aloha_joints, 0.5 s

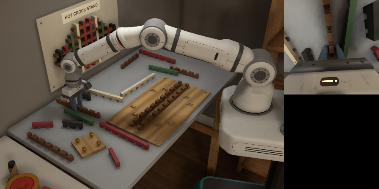R joints -3 69 50 0 61 21, 791 35 816, 1 0 -100, 32 95 0, 27. Torso joints 504. Base. Camera 238 1113 1671, 19 -81 -56, -98 -22 -2
[-0.049, 1.200, 0.871, -0.003, 1.061, 0.373, 0.25, 0.504, 0.000, 0.000, 0.000]

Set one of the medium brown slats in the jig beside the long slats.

[-0.049, 1.202, 0.868, -0.003, 1.062, 0.374, 0.00, 0.504, 0.000, 0.000, 0.000]
